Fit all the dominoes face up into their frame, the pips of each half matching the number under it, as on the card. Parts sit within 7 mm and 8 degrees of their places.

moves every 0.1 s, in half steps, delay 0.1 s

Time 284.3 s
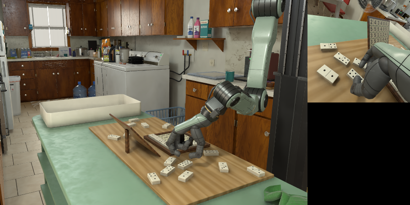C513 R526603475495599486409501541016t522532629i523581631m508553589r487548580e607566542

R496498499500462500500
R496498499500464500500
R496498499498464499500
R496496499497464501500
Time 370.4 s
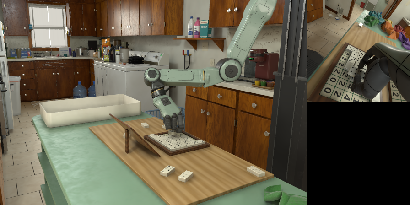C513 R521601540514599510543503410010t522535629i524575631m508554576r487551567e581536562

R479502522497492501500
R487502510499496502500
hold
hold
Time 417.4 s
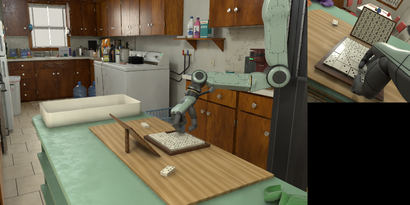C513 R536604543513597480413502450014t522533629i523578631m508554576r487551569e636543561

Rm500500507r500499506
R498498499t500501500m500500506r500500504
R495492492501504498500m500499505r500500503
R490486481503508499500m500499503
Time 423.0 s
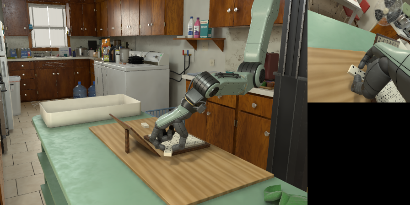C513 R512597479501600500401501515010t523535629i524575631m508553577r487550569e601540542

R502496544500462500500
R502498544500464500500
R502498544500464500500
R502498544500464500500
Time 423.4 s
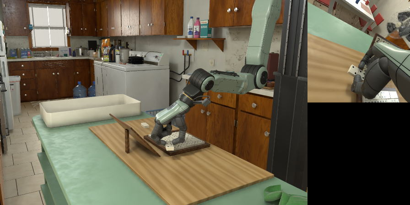C513 R513596489501600500401501486010t523535629i524575631m508554576r487551567e608543553

R503498542500464500500
R503498542500462500500
R504498545500462500500
R504500545500464500500
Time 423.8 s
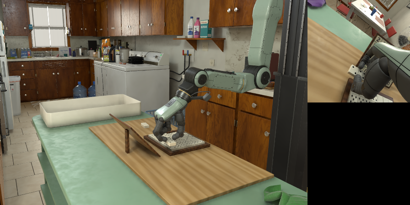C513 R514596498501600500409501458010t523535629i524575631m508554576r487551567e613544559

R502500544500464500500
R502500544500462500500
R503500542502462501500
R503500542502464501500
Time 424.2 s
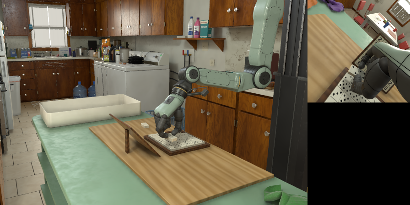C513 R514596508500600500425500434010t523535629i524575631m508554576r487551567e614544561

R502500544500464500500
R504502545501464498500
R505502543503462499500
R503504542503462499500
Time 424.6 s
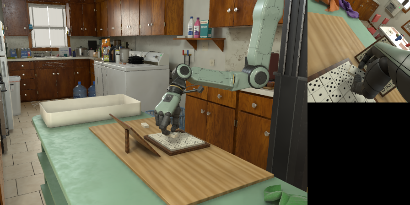C513 R515596518500600500447500416010t523535629i524575631m508554576r487551567e612544562

R502502544501464498500
R504502545501464498500
R503502542500462500500
R503504542500462500500
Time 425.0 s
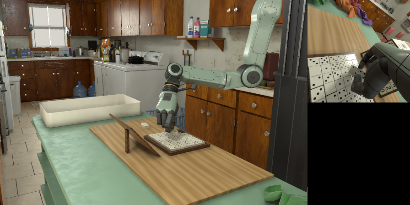C513 R516596528500600500473500404010t523535629i524575631m508554576r487551567e605543563

R504504545503464499500
R504504545503464499500
R503504542503464499500
R505506543503464499500
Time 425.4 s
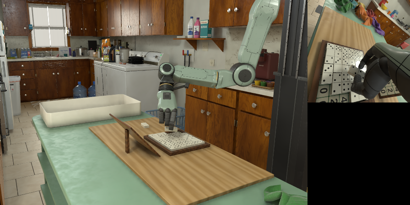C513 R517597537499600500502500400010t523535629i524575631m508554576r487551567e598542564

R505506543501464498500
R504508540501466498500
R503508536503468499500
R503508531502472501500
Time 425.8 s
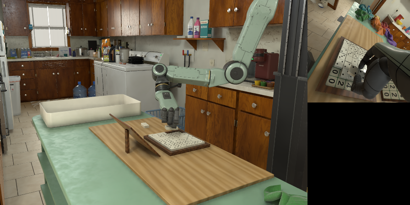C513 R518599547499600500529500404010t523535629i524575631m508554576r487551567e590539567

R502510527500478500500
R501512520501484498500
R501512513503488499500
R502506507
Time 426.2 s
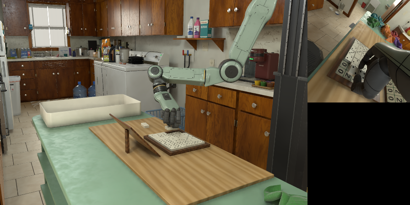C513 R519601553499600500546500411010t523535629i524575631m508554576r487551567e585538568

hold
R500500500500500500500
hold
hold
R498502499503500497500
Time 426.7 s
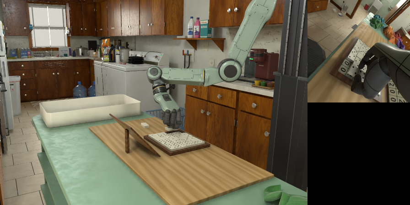C513 R519602554499600500548501412010t523535629i524575631m508554576r487551567e585537568

R496502500505498493500
R496502500505498491500
R496502499505498491500
R496500499504500495500
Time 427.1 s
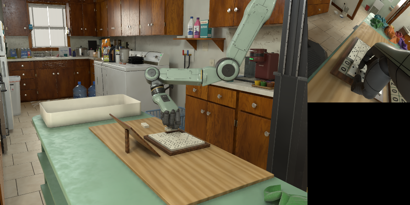C513 R518603554504600503549501413010t523535629i524575631m508554576r487551567e582536568

R500500500
R502508501
R500514500
R498512495
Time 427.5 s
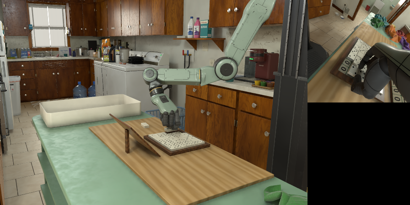C513 R518603554506600505549502413010t523535629i524575631m508554576r487551567e580536567

R497510490
R498508493
R499506497
R498504499
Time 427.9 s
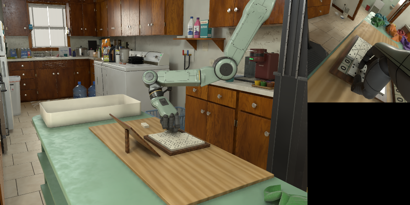C513 R518606553506600505549502413010t523535629i524575631m508554576r487551567e579535567

Rt499504499i501496499
R500498500t499501500i500499500
R500494500t500499500i500501500
R500488500
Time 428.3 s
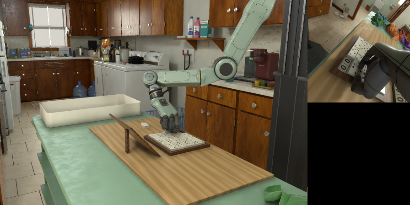C513 R518606553506600505549502413010t522535629i524575631m508554576r487551567e579535567

R500484500t501498500i500502500
R500490500t500496500i499505500m500499505r500498505
Rt500497500m500498509r500497507
Rt500499500m500498509r500498509
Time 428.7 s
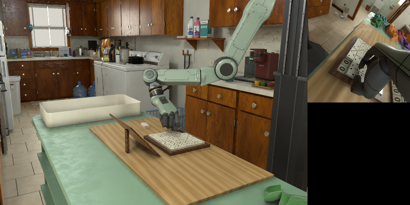C513 R518604552506600505549502413014t523533629i523578631m508554577r487551568e580535567

Rm500500507r500499507
R500498500m500500505r500500505
R499492504500504500500r500500503
R495488509501508498500m500500502
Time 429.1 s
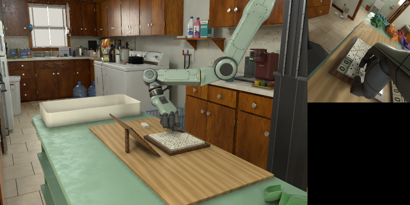C513 R518604552506600505549502413016t523532629i523581631m508552588r487548578e580535567

R489490513501514498500
R485492518500522500500
R482492523500526500500
R479494526501530498500
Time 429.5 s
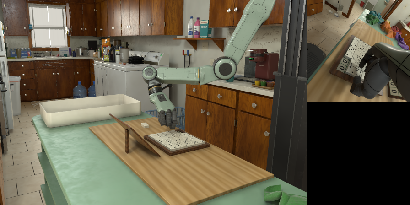C513 R515602555507600505539502408016t523532629i523581631m508552589r487548579e579535569

R476496529501534498500
R478496530501534498500
R478496530500534500500
R475496531500536500500
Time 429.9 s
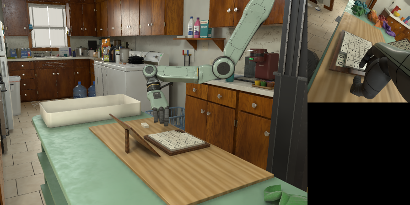C513 R510600561510599503515501401016t523532629i523581631m508552589r487548579e579535572

R477498532501536498500
R478498530501534498500
R478500530500534500500
R476500529500534500500
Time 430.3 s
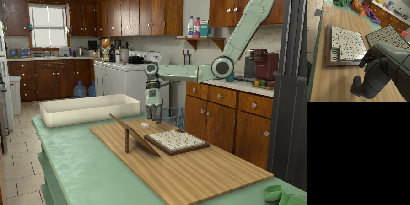C513 R505600568512599500487501401016t523532629i523581631m508552589r487548579e579535576

R478500530500536500500
R477500532500536500500
R478500530500534500500
R478500530500534500500
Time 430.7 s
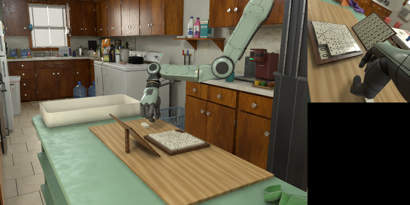C513 R500600575512599496461501408016t523532629i523581631m508552589r487548579e581535578

R478502530500534500500
R477502532500534500500
R478502530500534500500
R479502531500536500500
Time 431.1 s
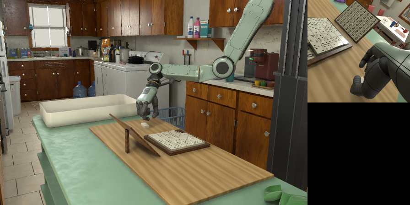C513 R495600582511599493438501422016t523532629i523581631m508552589r487548579e582535580

R479504531500536500500
R478504530500534500500
R479504526500530500500
R482504525500528500500
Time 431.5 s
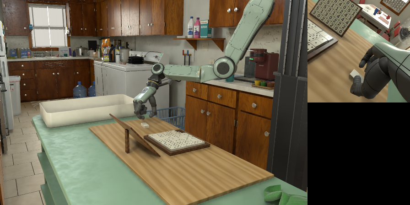C513 R490601588510599489419501442016t523532629i523581631m508552589r487548579e584536581

R485506522500526500500
R489506517500520500500
R491504512500514500500
R493504508500512500500
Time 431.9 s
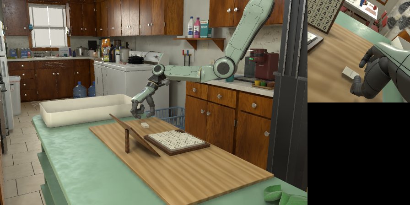C513 R486602593508599487409502458016t523532629i523581631m508552589r487548579e584536581

R496502505
hold
hold
hold
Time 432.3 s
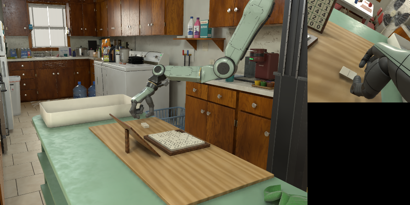C513 R485602595507599486407502463016t523532629i523581631m508552589r487548579e584536581

R508516484501500503500
R515532472
R514534475
R507524488
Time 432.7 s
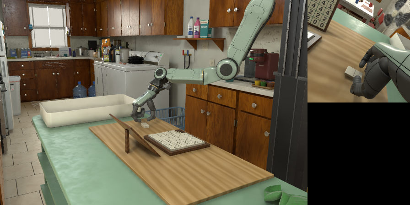C513 R487607591506599487407501463016t523532629i523581631m508552589r487548579e587537579

R504514495
R501504498
hold
Rt499502500i500498500
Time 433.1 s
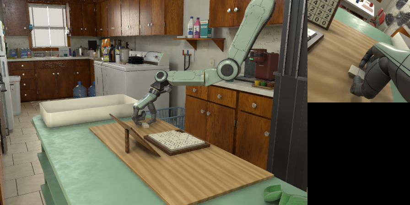C513 R488610590506599487407501463016t523532629i523581631m508552589r487548579e588537579

Rt500505500i501495500
Ri501495500
Ri501495500
Ri501495500
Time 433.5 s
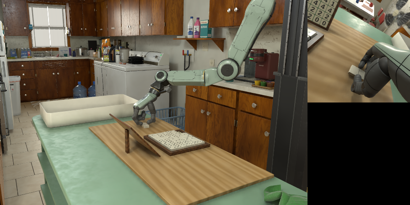C513 R488609590506599487407501463009t522536629i524577631m508552589r487548579e588537579

Rt500498499i500498499
Rt500501498i500497498m500500497r500500498
Rt500503498i500497498m500500496r500500496
R500498500t500505498i500496498
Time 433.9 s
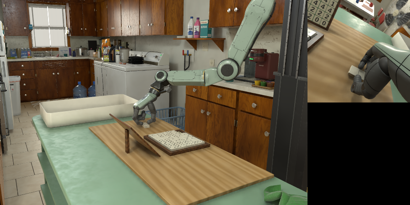C513 R488609590506599487407501463010t522534629i524575631m508552588r487548578e588537579

R500486500i501495498m500500496r500500496
R503470499m500500496r500500497
R513460490m500500496r500500497
R525456480500498500500m500500496r500501497
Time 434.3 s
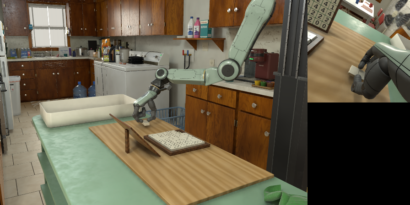C513 R488605589506599487407501463009t522535629i524575631m508552583r487548573e589538578

R544462464500494500500
R560474450498494499500m500500496r500501497
R572488442498494499500
R578496438498492499500m500501497r500501497
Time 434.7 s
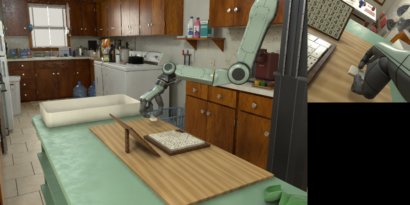C513 R499598581506599487408500460010t522535629i524575631m508553578r487550570e599541573

R578500436499492497500
R575504439501492498500
R569506443500492500500r500501499
R563508449498494499500
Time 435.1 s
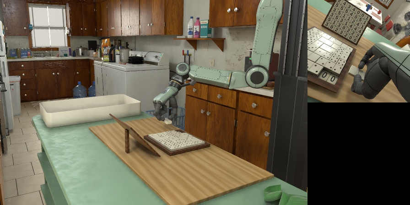C513 R516598567507599488411501455010t522535629i524575631m508553576r487551568e616544565

R553510458498496499500
R541514467498496499500
R528518477
R519516484498498499500
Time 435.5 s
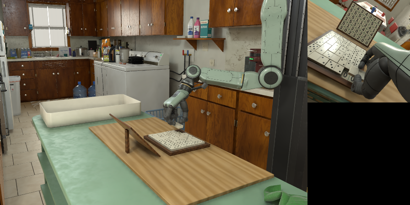C513 R527600558507599488412500452010t522535629i524575631m508553576r487551567e629544561

R510510491
hold
hold
hold
R499502502497500497500
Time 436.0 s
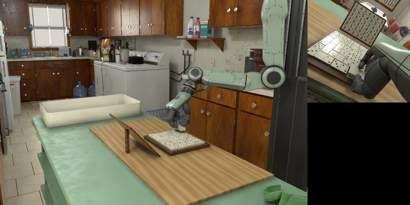C513 R529602556507599487413500452010t522535629i524575631m508553576r487551567e632544561

R501504503495500496500
R501510503
R500516500
R500514496
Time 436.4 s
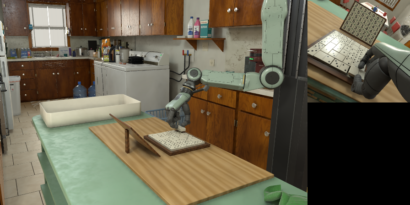C513 R529603557509598485413501451010t522535629i524575631m508553576r487551567e630544561

R500510489500502500500
R501508492
R501506496
hold
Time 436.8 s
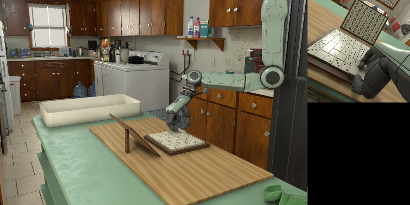C513 R529606555509598485412501452010t522535629i524575631m508553576r487551567e631544561

Rt500503499i500496499
Rt500501500i500499500
R500496500t500499500i500501500
R500488500
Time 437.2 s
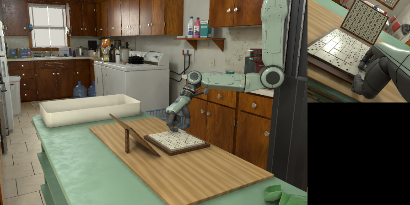C513 R529606555509598485412501452010t522535629i524575631m508553576r487551567e631544561

R500484500t500498500i500502500
R500488500t500496500i499505500m500499505r500498505
Rt500497500m500500507r500497507
Rt500499500m500500507r500497508
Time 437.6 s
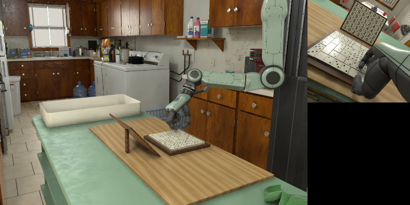C513 R529604555509598485412501452013t522533629i523578631m508553577r487551568e631544561

Rm500500507r500499507
R500498500m500500506r500500505
R500486500m500500505r500501504
R500472500t500499500i500501500m500500503r500500502
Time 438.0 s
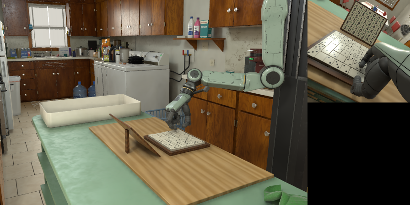C513 R529604555509598485412501452016t522532629i523581631m508553587r487548578e631544561

R494458504t500495500i499505500r500500501
R490446509502500501500t500492501i499508499
R487436512t499490504i498510503
R487432512501500503500t495490510i498507508
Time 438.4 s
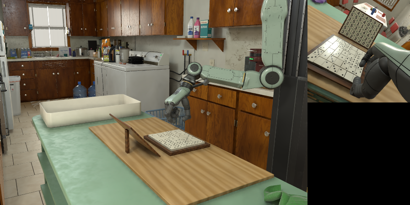C513 R528595556509599486412501452022t522527629i522585631m508553590r487548580e630544561

R487438510t497490514i498511515
R490448509502502501500t499491514i499507515
R491460507t502491509i500511510
R492472503t502488505i500510504
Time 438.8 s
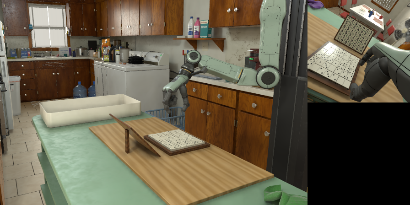C513 R525581559507599487412500453043t519514644i520599646m508553590r487548580e626544562

R497486503t503488502i500512501
R499496502t502488501i500511500
Rt501488500i500511500
Rt498489499i500510499
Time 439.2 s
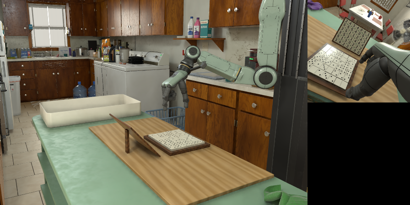C513 R524577559507599487412500453064t522500649i520613650m508553590r487548580e624544563

Rt497491498i500508498
hold
hold
Rt500499500
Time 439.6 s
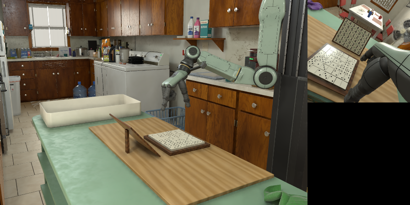C513 R524577559507599487412500453080t520488648i520622649m508553590r487548580e624544563

hold
hold
hold
hold
